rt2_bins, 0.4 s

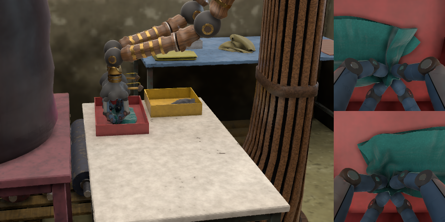R 660 -107 34, 0 0 -100, 66 75 0, 11, tips 0 -18 175, 15 -1 173, -2 13 172, -10 2 171. L 651 47 34, 0 0 -100, -75 66 0, 13, tips 0 18 174, 17 1 174, -1 -15 173, -15 1 173. Base. Camera 603 2006 808, -8 -93 -35, -100 9 1

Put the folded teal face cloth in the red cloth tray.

0 135 125 122 128 128 128 255 128 122 133 137 128 136 128 136 136 120 128 136 134 131 121 128 128 128 255 128 131 131 132 127 132 128 123 132 123 127 132 128 128 128
